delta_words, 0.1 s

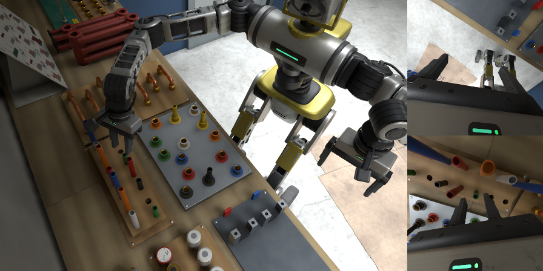R -210 760 513, -9 98 -18, -88 0 47, 36. L 357 639 361, 0 100 0, -75 0 66, 110. Base. Camera 1682, 3 81 59, 100 -4 0

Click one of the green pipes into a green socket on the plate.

R down 13 tipaway 0 L right 0 B500500500
